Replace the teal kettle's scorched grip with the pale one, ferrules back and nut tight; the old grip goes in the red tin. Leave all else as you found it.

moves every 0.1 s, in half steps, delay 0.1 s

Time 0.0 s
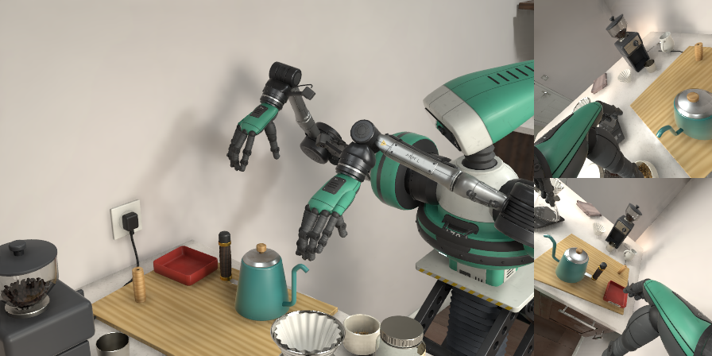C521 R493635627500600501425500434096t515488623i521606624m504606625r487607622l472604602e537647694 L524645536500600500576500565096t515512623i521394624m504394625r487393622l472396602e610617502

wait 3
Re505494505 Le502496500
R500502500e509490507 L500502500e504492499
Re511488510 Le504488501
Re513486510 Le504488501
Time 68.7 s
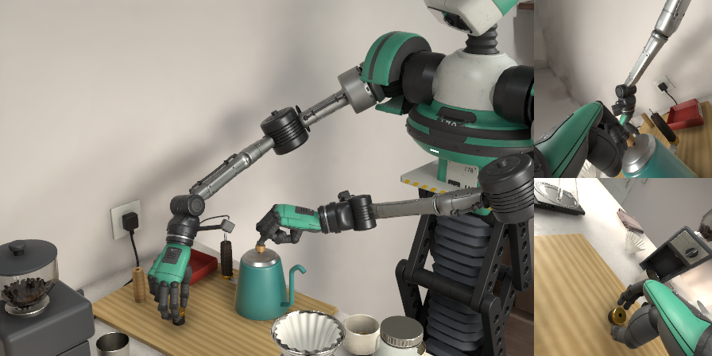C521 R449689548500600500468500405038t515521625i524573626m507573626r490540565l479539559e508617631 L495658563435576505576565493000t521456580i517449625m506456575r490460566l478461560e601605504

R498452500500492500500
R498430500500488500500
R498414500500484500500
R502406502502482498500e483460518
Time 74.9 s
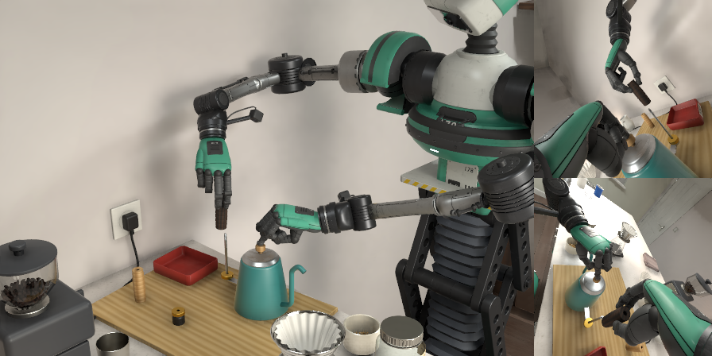C521 R469640584492600503508503400019t515529624i524563626m506563625r490543556l478542551e512591677 L495658563435576505576565493000t521456580i517449625m506456575r490460566l478461560e601605504

R425498563505534523500
R421508567507536523500
R428526562506540525500
R439552551508544530500
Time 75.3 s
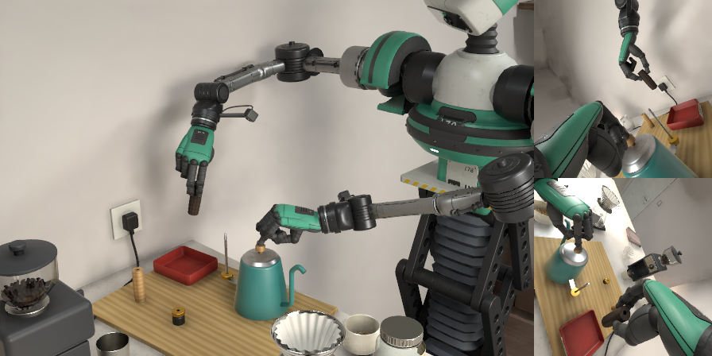C521 R453641598477597511479506402019t515529624i524563626m506563625r490543556l478542551e517585683 L495658563435576505576565493000t521456580i517449625m506456575r490460566l478461560e601605504

R460578534508542530500
R481598515508538528500
R496604501506534525500
R501598494505532523500
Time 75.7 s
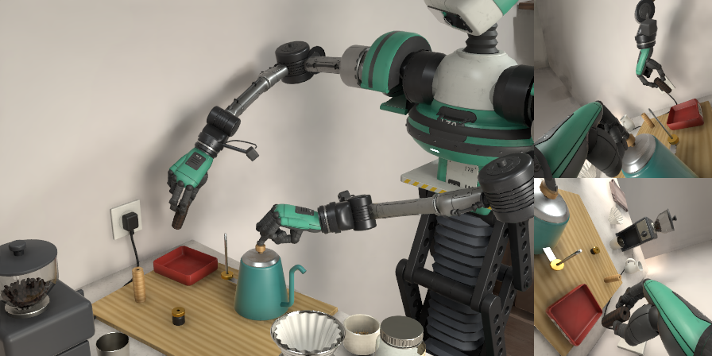C521 R447660604463589526450504413018t515530624i524563626m506563625r490543556l478542551e516589682 L495658563435576505576565493000t521456580i517449625m506456575r490460566l478461560e601605504

R503578492503524519500
R503556494502516512500t501513496i499492497
R501534496503510507500
hold
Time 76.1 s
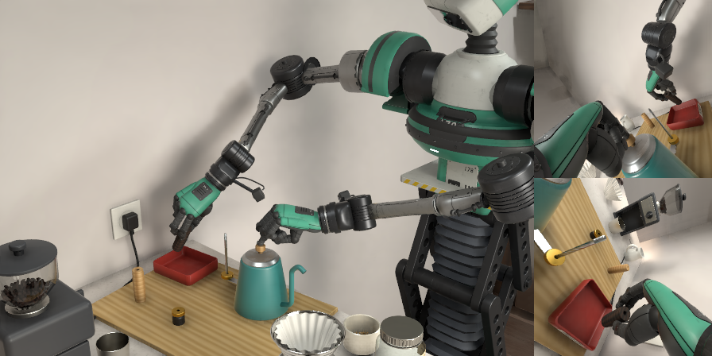C521 R447671604459585532439500421018t515529624i524562625m506563625r490543556l478542551e515595679 L495658563435576505576565493000t521456580i517449625m506456575r490460566l478461560e601605504

hold
hold
R500516500
R500532500t502511497i498494498m501495498 Li500502499
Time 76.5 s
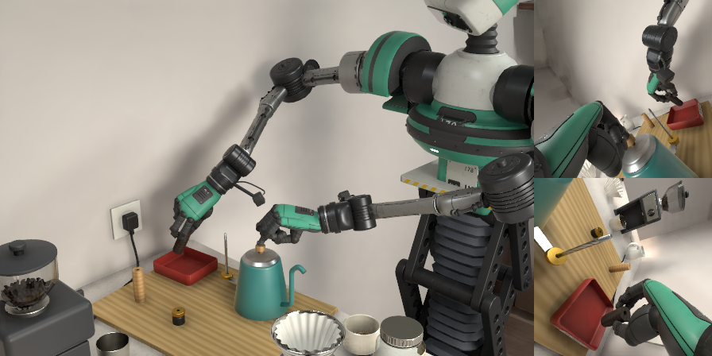C521 R447673604459585533438501422018t515529624i524562625m506563625r490543556l478542551e514598678 L495658563435576505576565493000t521456580i517449625m506456575r490460566l478461560e601605504

R500542498500500502500t502510498m501496499e496512489
R500544498t502509498
R505536493i499494499
R514528488500500498500i499495499
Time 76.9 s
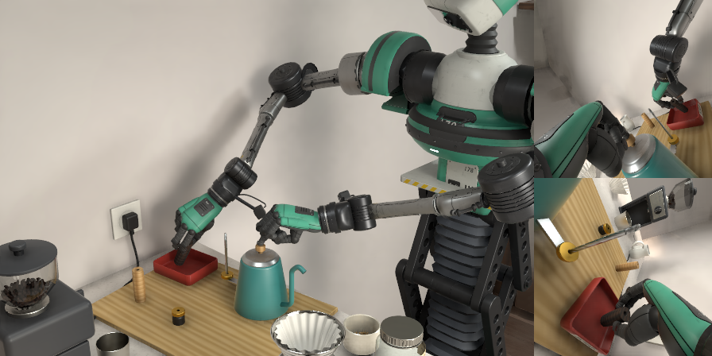C521 R448682603458585533438500422019t515529624i524563625m507563625r490543556l478542551e514601675 L495658563435576505576565493000t521456580i517449625m506456575r490460566l478461560e601605504

R516522486497500495500t501509498m500497499
R514526490495500493500
R505530497488500484500t501507498m500498499 Li500502499
R498530500481500477500t501506499i499496499r500500501l500499501
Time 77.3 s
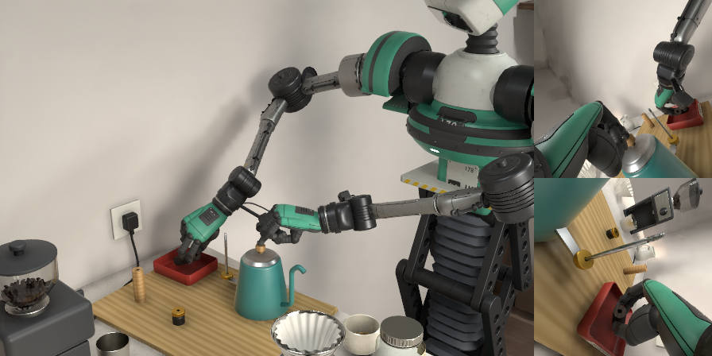C521 R451687601463588529438500421020t515528624i524563626m507563625r490543556l478542551e514603674 L495658563435576505576565493000t521456580i517449625m506456575r490460566l478461560e601605504

R494526501481500477500m500498500l501499501
R494522501487500482500t501506499i499497499m500499500
R496512499491500491500t500502500i500499500l500501500
Rt500499500i500501500m500500499r500500499l500501499
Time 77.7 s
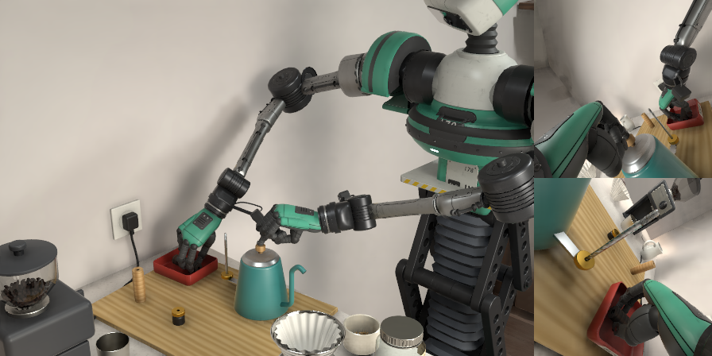C521 R451692601475595519438500421021t515527625i523563626m507563625r490542557l478541552e514603674 L495658563435576505576565493000t521456580i517449625m506456575r490460566l478461560e601605504

Rm500501500
Rt500498500i500502500m500502500
Rt500498500i500503500m500503500
Rt500495500i500506500m500506500r500500501l500499501
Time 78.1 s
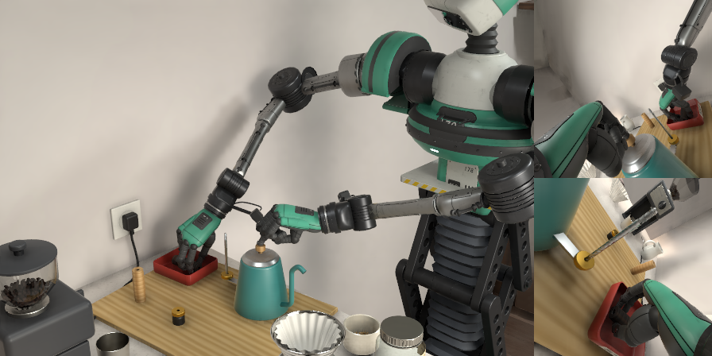C521 R451692601475595519438499422025t515525625i524565626m507565625r490542556l478542551e514603674 L495658563435576505576565493000t521456580i517449625m506456575r490460566l478461560e601605504

Rt500497500r500499502l500500503
Rt500499499r500498506l500499503
Rr500499504l501498506
Rt500501500l501498503
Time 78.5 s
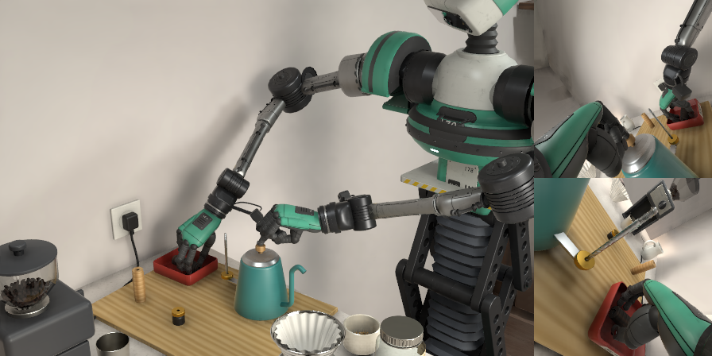C521 R451692601475595519438499421033t515523624i524570626m507571625r490541560l478541554e514603674 L495658563435576505576565493000t521456580i517449625m506456575r490460566l478461560e601605504

Rr500500502l500500503
Rr500500502l500500502
Rr500500502
Rr500500502
R498498500t500499500i500501500m500501500r500500502l501500501
R498486500r500500502 Li500501499
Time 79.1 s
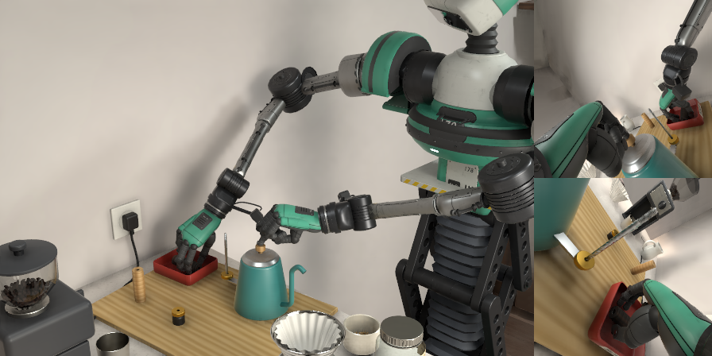C521 R451692601475595519438499421032t515523625i524570626m507571625r490541564l478540558e514603674 L495658563435576505576565493000t521456580i517449625m506456575r490460566l478461560e601605504

R498470500500500498500t500498500i500502500m500502500
R498446500499500496500t500496500i500504500m500504500l500499501
R495424495497498493500
R480414483492496489500
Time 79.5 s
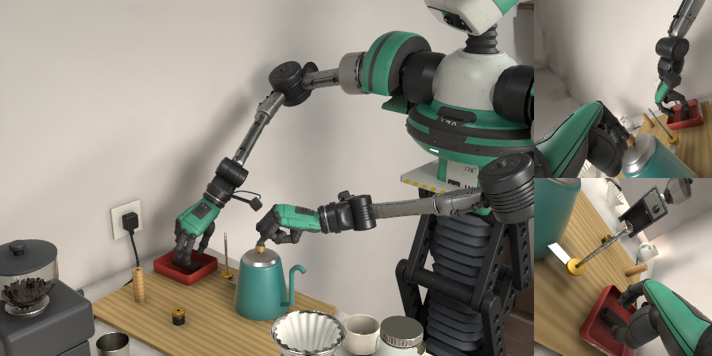C521 R451681600477596518439500421040t515520625i524574626m507575625r490541566l479539560e514597678 L495658563435576505576565493000t521456580i517449625m506456575r490460566l478461560e601605504

R463420466490496484500
R441448446490496484500 Li500502499
R428478428490496484500
R421494419490496486500
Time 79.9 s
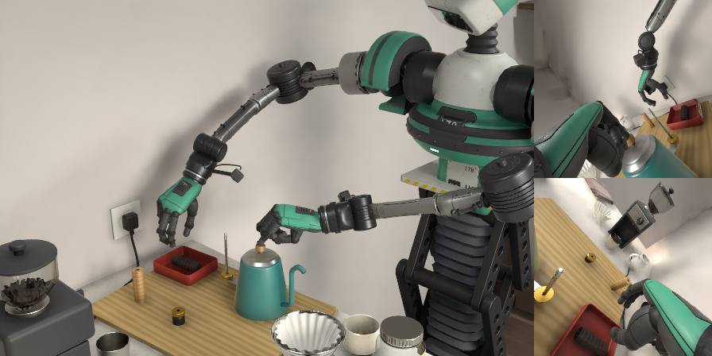C521 R443669592487599510441501419041t515519625i524575626m507575625r490541566l478539560e512597674 L495658563435576505576565493000t521456580i517449625m506456575r490460566l478461560e601605504

R423498421490496488500
R428500428491496491500 Li500502499
R437504436491498491500 Li500502499
R458514457493498493500 Li500502499
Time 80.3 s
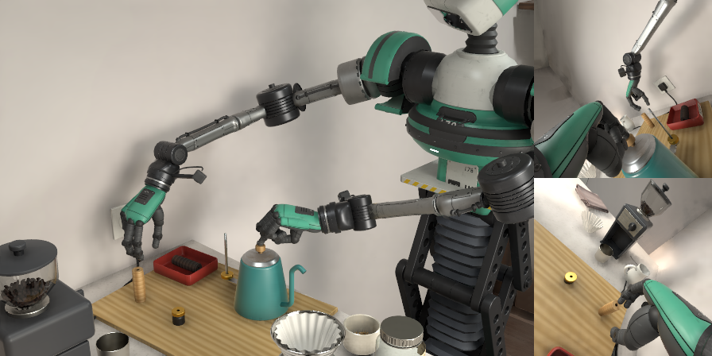C521 R426669574498600502444500417041t515519625i524575626m507575625r490541566l478539560e504608644 L495658563435576505576565493000t521456580i517449625m506456575r490460566l478461560e601605504

R477522478 Li500502499
R489518494500500500500 Li500502499
Li500502499
Li500502499
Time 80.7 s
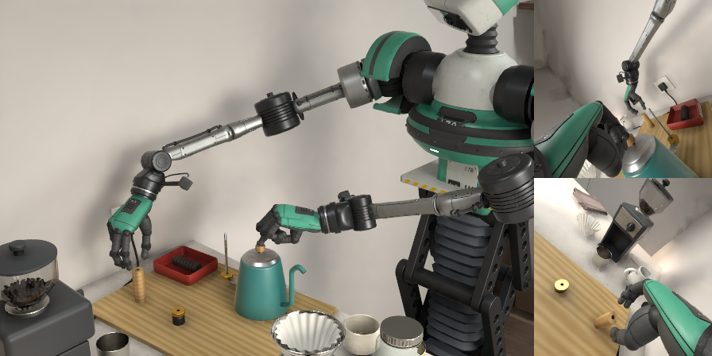C521 R423672571500600500445500417041t515519625i524575626m507575625r490541566l478539560e504609636 L495658563435576505576565493000t521456580i517449625m506456575r490460566l478461560e601605504

Li500502499
Li500502499
Li500502499
Li500502499
Li500502499
R498502500t500504500i500495500m500497500 Li500502499
R500512498t500505500m500495500 Li500502499
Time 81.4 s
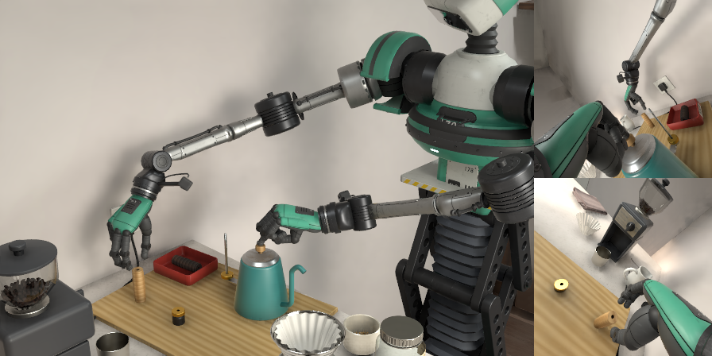C521 R423672571500600500445500417040t515520625i524574626m507575625r490541566l478539560e504609636 L495658563435576505576565493000t521456580i517449625m506456575r490460566l478461560e601605504

R504524499
R502532498t501506499i500497499l500500499
R500536500t500501500i500499500
R498528500
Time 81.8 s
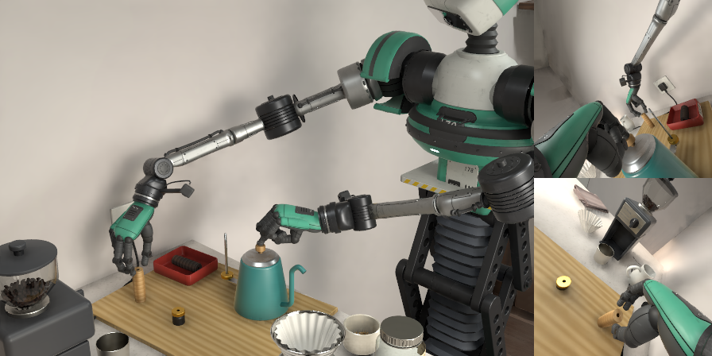C521 R424678571500600500445500417029t515526624i524569625m507570625r490541566l478539559e505611634 L495658563435576505576565493000t521456580i517449625m506456575r490460566l478461560e601605504

R498518500i500501500l501500500
R498510500t500499500
hold
hold
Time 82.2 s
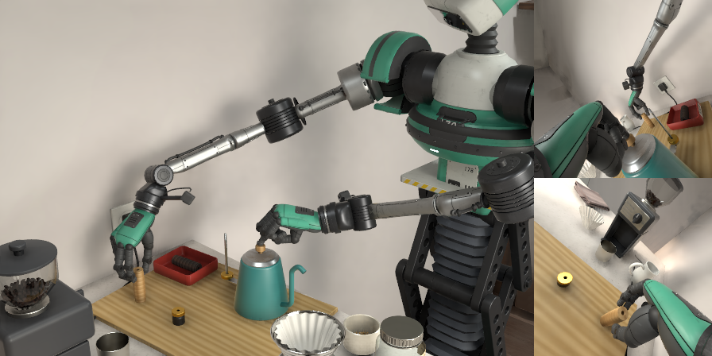C521 R424680571500600500445500417031t515524624i524570625m507570625r490541566l479539559e505612633 L495658563435576505576565493000t521456580i517449625m506456575r490460566l478461560e601605504

Rt500503500i500497500m500497500
Rt500505500i500495500m500495500 Li500503499
Rt500505500i500495500
Rt500505500i500495500m500495500
Rt500504500i500495500m500495500
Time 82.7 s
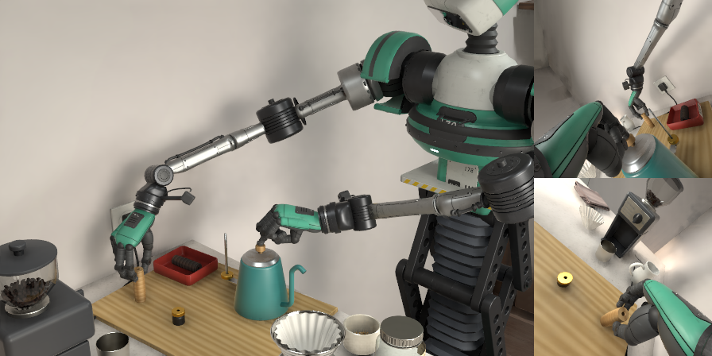C521 R424680571500600500445500417021t515529625i524565626m507565625r490541566l479539559e505612633 L495658563435576505576565493000t521456580i517449625m506456575r490460566l478461560e601605504

Rt500499500i500499500m500495500
Rt500504499i500498499m500499499
Rt501510497i499496498m499498498r500500498l500501498
Rt501515496i499495498m499497498r500500497l500500497
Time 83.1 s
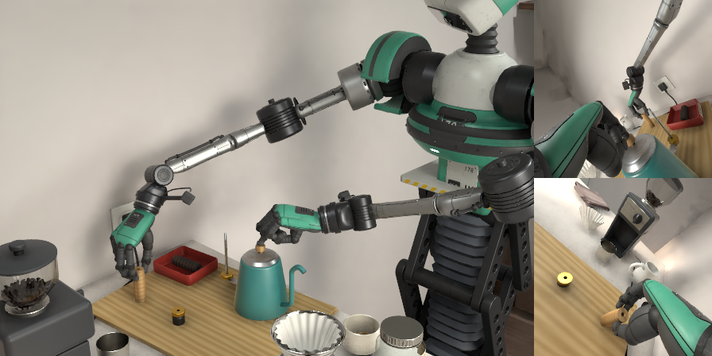C521 R424680571500600500445500417019t515529624i524563625m507563625r490541565l479539559e505612633 L495658563435576505576565493000t521456580i517449625m506456575r490460566l478461560e601605504

Rt501513496m499496498l501500497
Ri499493499m500495499r500500497l501500497
Ri499493498m500495498r500500497
Ri499492498l500500498 Li500503498
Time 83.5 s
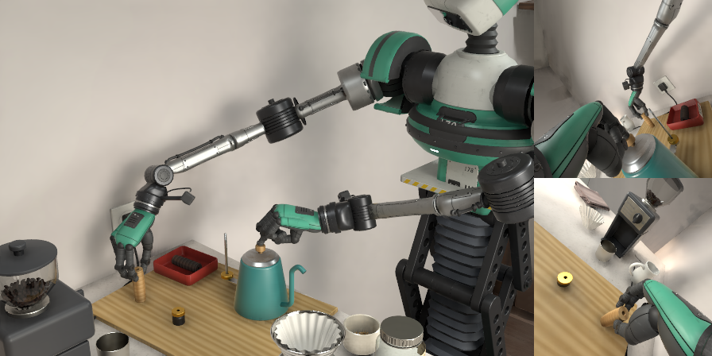C521 R424680571500600500445500417018t515531624i524564626m506563625r490541561l479539555e505612633 L495658563435576505576565493000t521456580i517449625m506456575r490460566l478461560e601605504

Rm500494498r500500497l500500498
hold
R498498500t502512497r500501497l500501498
R498486500
R498474500t502513497
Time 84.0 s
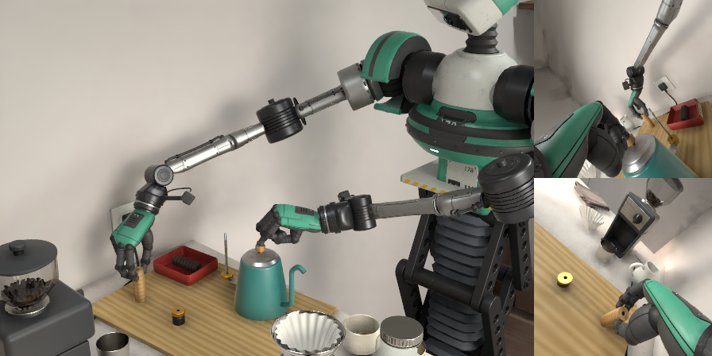C521 R424680571500600500445500417017t515531624i524563625m506563625r490541558l479540553e505611634 L495658563435576505576565493000t521456580i517449625m506456575r490460566l478461560e601605504

R498460500500498500500t501513496r500501499l500501499
R498446498498492500500e489476519
R498426500500484498500
R498410500500476498500i498492498r499501499l500501499
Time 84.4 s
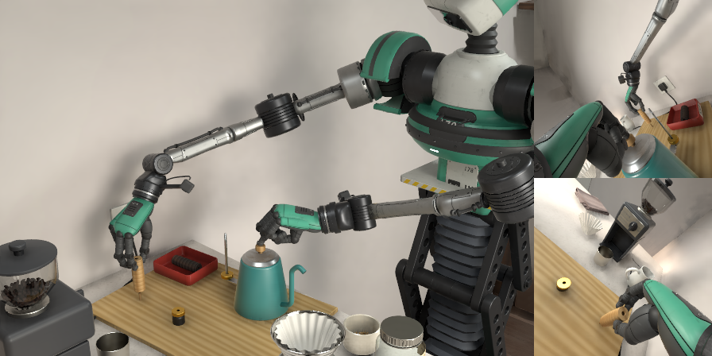C521 R424670571500600500448500415017t515531624i524563625m506563625r490542557l478541551e503607638 L495658563435576505576565493000t521456580i517449625m506456575r490460566l478461560e601605504

R498398498500474500500 L500516498
R502396498500472500500
R522404503500468498500 L500514498
R545420509500466498500
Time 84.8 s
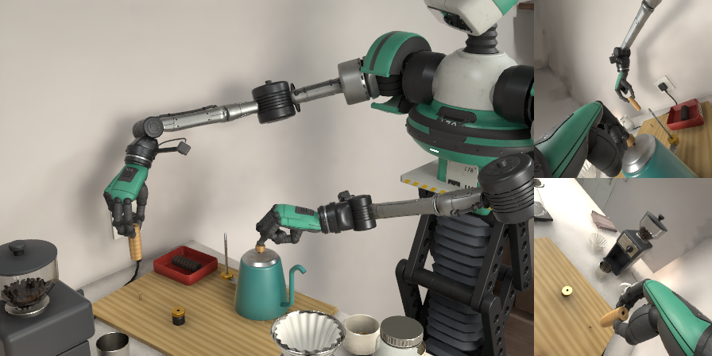C521 R425648571499600500467500406017t515531624i523564626m506563625r490543556l478542551e501599639 L495658563435576505576565493000t521456580i517449625m506456575r490460566l478461560e601605504

R571452515500466498500
R594482519500468498500e513496587
R606498520500470498500e519498590
R608502521501472496500e522494580
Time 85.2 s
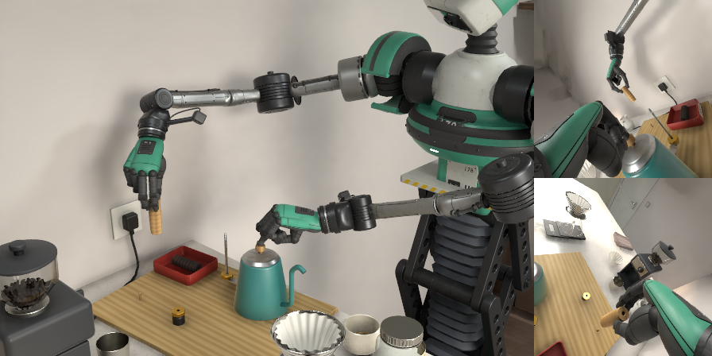C521 R442638574498600500491500400017t515531624i523564626m506563625r490543556l478542551e504598656 L495658563435576505576565493000t521456580i517449625m506456575r490460566l478461560e601605504

R606504518501472496500
R602504518501472496500
R591506516501474496500
R573508513499478496500
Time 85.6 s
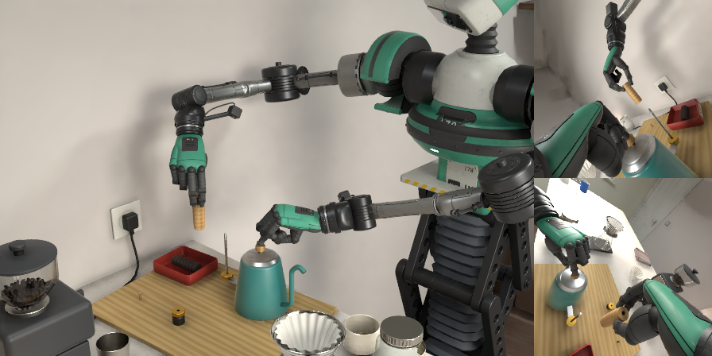C521 R464638578499600500511500401017t515531624i523564626m506563625r490543556l478542551e509595670 L495658563435576505576565493000t521456580i517449625m506456575r490460566l478461560e601605504

R545516509
R520524503500496498500
R506518499
hold
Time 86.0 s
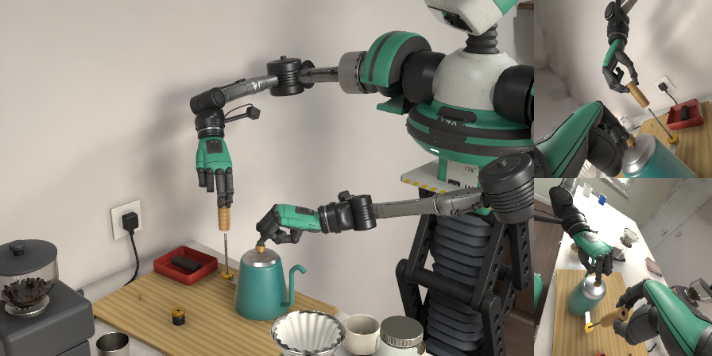C521 R473642580499600500519500402017t515531624i523564626m506563625r490543556l478542551e511594673 L495658563435576505576565493000t521456580i517449625m506456575r490460566l478461560e601605504

R498502500
Li500502499
hold
hold
R496502499498500498500
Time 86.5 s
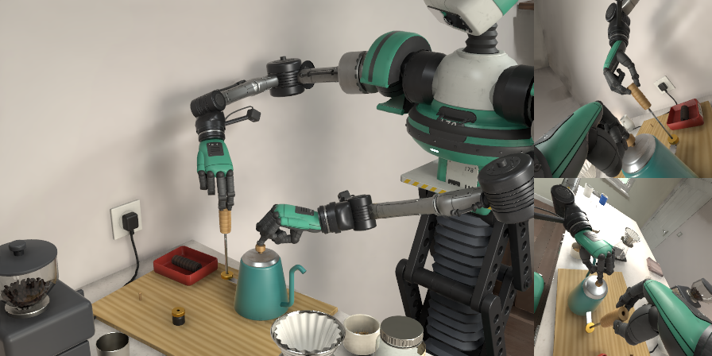C521 R473642580500600500519500402017t515531624i523564626m506563625r490543556l478542551e511594673 L495658563435576505576565493000t521456580i517449625m506456575r490460566l478461560e601605504

R494506499497500495500
R494508499497500495500
R496508501
R498510500
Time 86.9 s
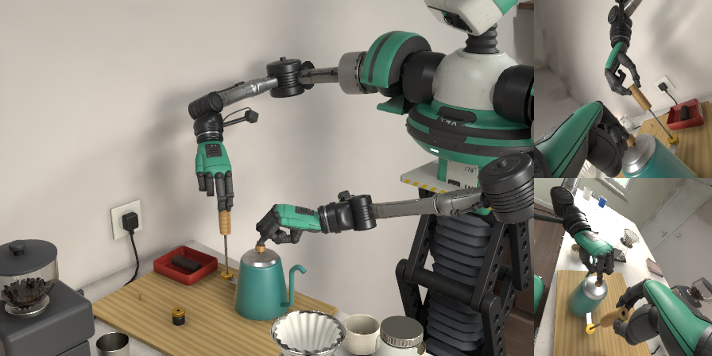C521 R473643580502600498519498402017t515531624i523564626m506563625r490543556l478542551e511595673 L495658563435576505576565493000t521456580i517449625m506456575r490460566l478461560e601605504

R498510500
R498510500
R498510500
hold
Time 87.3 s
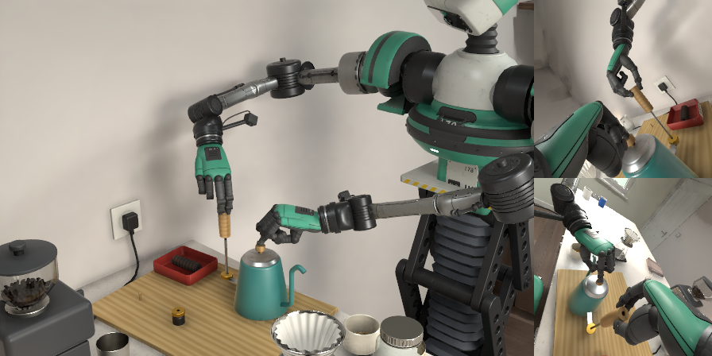C521 R473645580502600498519497402017t515531624i523564626m506563625r490543556l478542551e511595673 L495658563435576505576565493000t521456580i517449625m506456575r490460566l478461560e601605504

R498504498
hold
hold
hold
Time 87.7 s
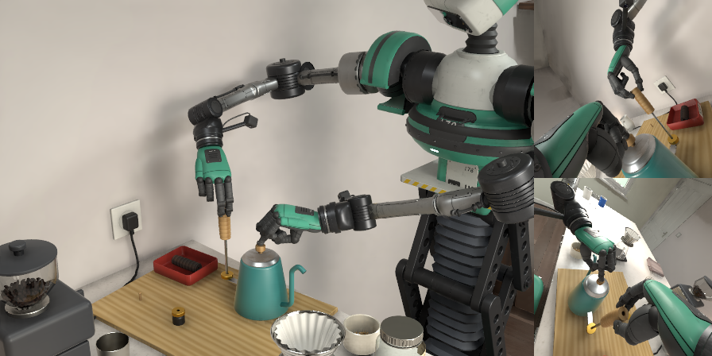C521 R473646580502600498519498402017t515531624i523564626m506563625r490543556l478542551e511595673 L495658563435576505576565493000t521456580i517449625m506456575r490460566l478461560e601605504

R500512500
R500524500
R498536500
R498546500
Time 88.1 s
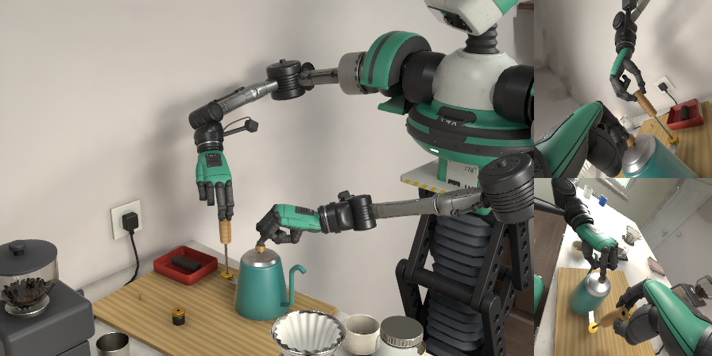C521 R473650580502600498519498402017t515531624i523564626m506563625r490543556l478542551e511596673 L495658563435576505576565493000t521456580i517449625m506456575r490460566l478461560e601605504

R498552500
R498550500t500512497i499491497
R498548500
R498548500
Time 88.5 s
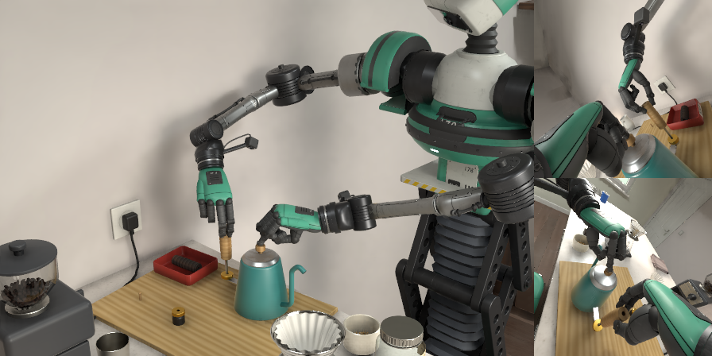C521 R473661580503600498519497402017t514531624i524563625m506563625r490543556l478542551e511600671 L495658563435576505576565493000t521456580i517449625m506456575r490460566l478461560e601605504

R498540500
R498530500
R498522500
R498516500t501509497i499494498m500496498
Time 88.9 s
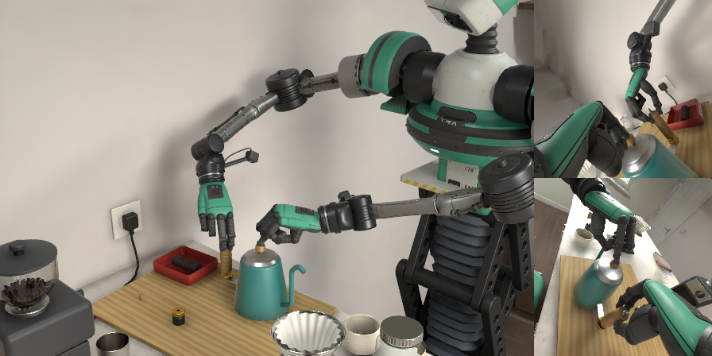C521 R473668580502600498519497402017t514531624i524563625m506563625r490543556l478542551e511602670 L495658563435576505576565493000t521456580i517449625m506456575r490460566l478461560e601605504

Rt500503499i500498499m500499499
Rt500499500i500501500m500501500
Rt500499500i500501500m500501500
Rt500498500i500502500m500502500
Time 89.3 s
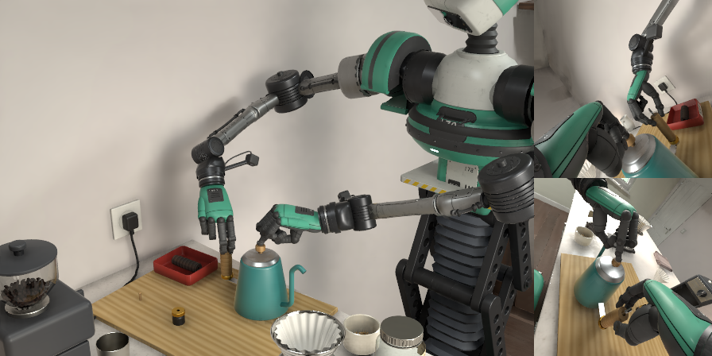C521 R473669580502600498519497402020t514529624i524565625m506564625r490543556l478542551e511603670 L495658563435576505576565493000t521456580i517449625m506456575r490460566l478461560e601605504

Rt500498500i500502500m500502500
Rt500494500i500506500m500506500r500499501l500499501
Rt501495500r501497503
Rt501496500r500498506l501498505
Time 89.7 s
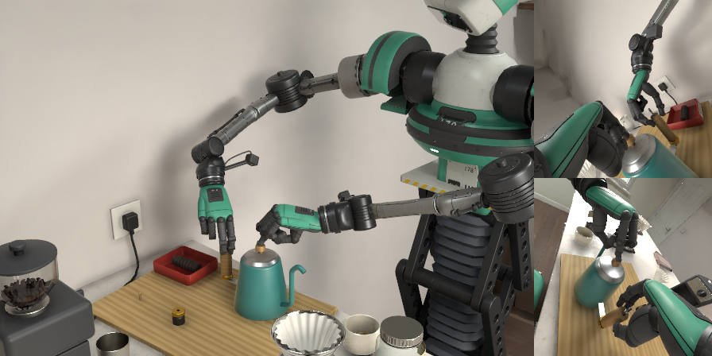C521 R473669580502600498519497402030t514525624i524570625m506570625r490541557l478541551e511603670 L495658563435576505576565493000t521456580i517449625m506456575r490460566l478461560e601605504

Ri499501500r500499504l501499504
Rr500500503l501499506
Rr500500502
Rr500500502l500499504
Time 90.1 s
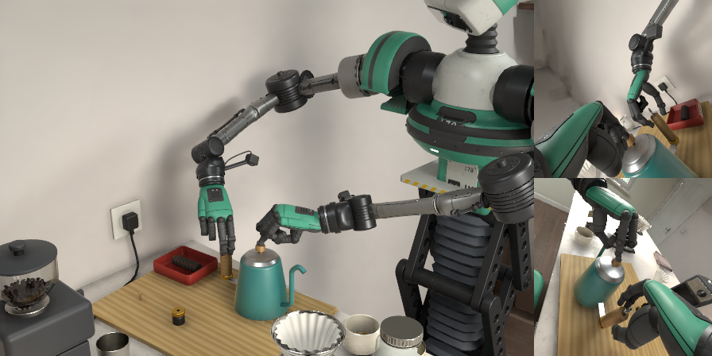C521 R473669580502600498519497402033t514523624i523571625m506571625r490540562l479539557e511603670 L495658563435576505576565493000t521456580i517449625m506456575r490460566l478461560e601605504

Rr500500502l500500502
Rr500500502
R498500500t501497500i500503500m500503500r500500502
R498488500500502500500t501495500i500504500m500505500r500500502
R498472498500504500500m500504500
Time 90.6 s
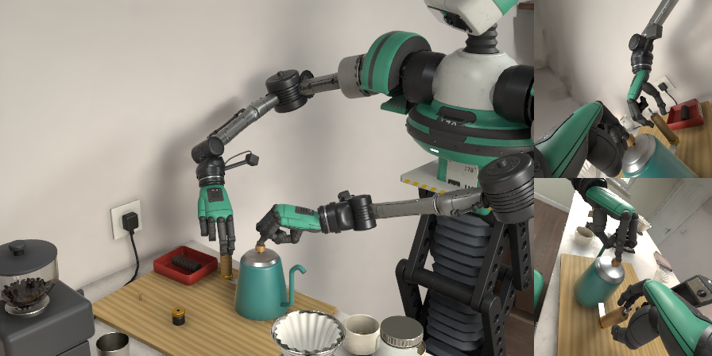C521 R473668580502600498519497402038t515521624i523573625m506573625r490540565l478539560e511602671 L495658563435576505576565493000t521456580i517449625m506456575r490460566l478461560e601605504

R497450495502508500500
R491434491502514500500t500499500
R475436468500518500500e488486486
R459452441500518500500
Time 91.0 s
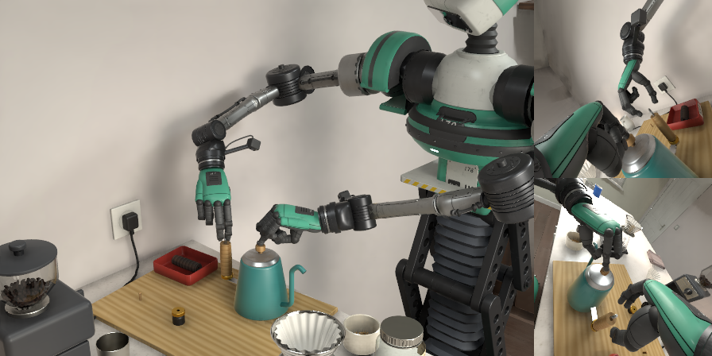C521 R470656577502600498509498400042t515518624i523575625m506575625r490540566l478539560e510598671 L495658563435576505576565493000t521456580i517449625m506456575r490460566l478461560e601605504

R445474425502518500500
R438494418502518500500 L498514498
R438508416500518502500
R442520418500520502500
